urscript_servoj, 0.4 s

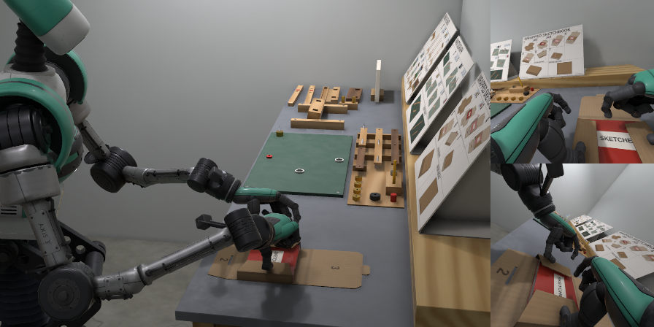R joints 17 23 2 101 70 -70 -51, 531 -181 43, 24 33 -91, 54 74 41, 39, tips 15 10 117, 15 85 117, 6 44 74, -10 40 66, -22 39 60. L joints 31 12 -48 99 -9 -50 73, 560 -83 41, 34 -51 -79, -94 -13 -32, 39, tips 18 -10 116, 15 -85 117, 6 -44 74, -10 -40 66, -21 -39 59. Torso joints 232. Base. Camera 290 -1422 724, 13 93 -35, 99 -15 -2
servoj([0.3039, 0.3930, 0.0317, 1.7655, 1.2202, -1.2148, -0.8915]) # right
rq_move(152) # right
set_thumb([0.015, 0.010, 0.117]) # right
set_index([0.015, 0.085, 0.117]) # right
set_middle([0.006, 0.044, 0.074]) # right
set_ring([-0.010, 0.040, 0.066]) # right
set_little([-0.022, 0.039, 0.060]) # right
servoj([0.5495, 0.2040, -0.8359, 1.7262, -0.1559, -0.8804, 1.2781]) # left
rq_move(152) # left
set_thumb([0.018, -0.010, 0.116]) # left
set_index([0.015, -0.085, 0.117]) # left
set_middle([0.006, -0.044, 0.074]) # left
set_ring([-0.010, -0.040, 0.066]) # left
set_little([-0.021, -0.039, 0.059]) # left
set_torso([0.232])
set_base([0.000, 0.000, 0.0000])

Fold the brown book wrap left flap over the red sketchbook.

servoj([0.3023, 0.3916, 0.0311, 1.7657, 1.2163, -1.2107, -0.8927]) # right
rq_move(144) # right
set_thumb([0.016, 0.007, 0.118]) # right
set_index([0.015, 0.086, 0.120]) # right
set_middle([0.007, 0.044, 0.074]) # right
set_little([-0.021, 0.039, 0.060]) # right
servoj([0.5436, 0.1981, -0.8369, 1.7226, -0.1771, -0.8897, 1.2896]) # left
rq_move(144) # left
set_thumb([0.014, -0.007, 0.117]) # left
set_index([0.014, -0.085, 0.118]) # left
set_little([-0.021, -0.039, 0.060]) # left
set_base([0.000, 0.000, 0.0002])
